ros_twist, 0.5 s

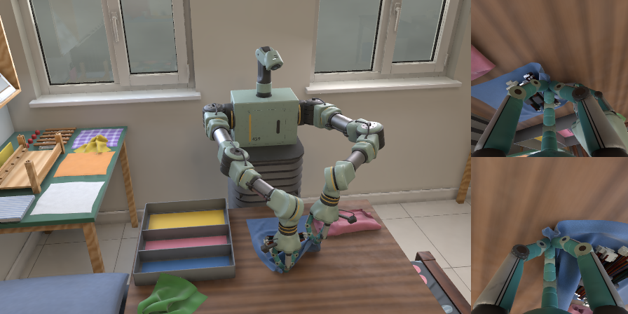R 649 -18 17, 4 0 -100, -100 7 -4, 0, tips 0 -6 148, 10 6 147, -5 3 148. L 598 95 88, 1 -20 -98, 100 7 -1, 3, tips 0 8 148, 9 -5 147, -8 -5 148. Base. Camera 1643 -267 973, -88 8 -47, 10 100 -2

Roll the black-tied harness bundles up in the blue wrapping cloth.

right_twist: {linear: {x: -0.004, y: -0.005, z: 0.023}, angular: {x: 0.00, y: 0.00, z: 0.00}}
right_gripper: {position: 0.033}
right_thumb: {thumb_x: 0.000, thumb_y: 0.028, thumb_z: -0.023}
right_index: {index_x: -0.033, index_y: -0.020, index_z: -0.033}
right_middle: {middle_x: 0.033, middle_y: -0.020, middle_z: -0.036}
left_twist: {linear: {x: 0.000, y: 0.000, z: 0.000}, angular: {x: 0.00, y: 0.00, z: 0.00}}
left_gripper: {position: 0.003}
left_thumb: {thumb_x: 0.000, thumb_y: 0.000, thumb_z: 0.000}
left_index: {index_x: 0.000, index_y: 0.000, index_z: 0.000}
left_middle: {middle_x: 0.000, middle_y: 0.000, middle_z: 0.000}
cmd_vel: {linear: {x: 0.000, y: 0.000}, angular: {z: 0.000}}
